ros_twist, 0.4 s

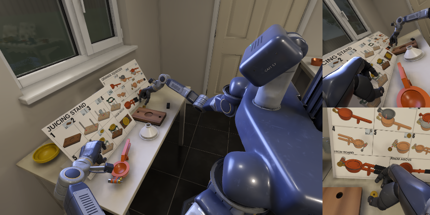R 663 -413 48, 17 47 -86, 94 -35 0, 25, tips 15 19 125, 15 75 125, 6 43 74, -10 40 66, -21 39 59. L 576 120 122, 13 -50 -86, -44 75 -50, 19, tips 16 -23 124, 15 -70 126, 6 -44 74, -10 -40 66, -21 -39 60. Base. Camera 165 449 671, 31 -76 -57, -93 -36 -3

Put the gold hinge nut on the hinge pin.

right_twist: {linear: {x: -0.008, y: -0.003, z: -0.060}, angular: {x: -0.02, y: 0.00, z: 0.00}}
right_gripper: {position: 0.025}
right_thumb: {thumb_x: 0.000, thumb_y: 0.000, thumb_z: 0.000}
right_index: {index_x: 0.000, index_y: 0.000, index_z: 0.000}
right_middle: {middle_x: 0.000, middle_y: 0.000, middle_z: 0.000}
right_ring: {ring_x: 0.000, ring_y: 0.000, ring_z: 0.000}
right_little: {little_x: 0.000, little_y: 0.000, little_z: 0.000}
left_twist: {linear: {x: 0.000, y: 0.000, z: 0.000}, angular: {x: 0.00, y: 0.00, z: 0.00}}
left_gripper: {position: 0.019}
left_thumb: {thumb_x: 0.000, thumb_y: 0.000, thumb_z: 0.000}
left_index: {index_x: 0.000, index_y: 0.000, index_z: 0.000}
left_middle: {middle_x: 0.000, middle_y: 0.000, middle_z: 0.000}
left_ring: {ring_x: 0.000, ring_y: 0.000, ring_z: 0.000}
left_little: {little_x: 0.000, little_y: 0.000, little_z: 0.000}
cmd_vel: {linear: {x: 0.000, y: 0.000}, angular: {z: 0.000}}
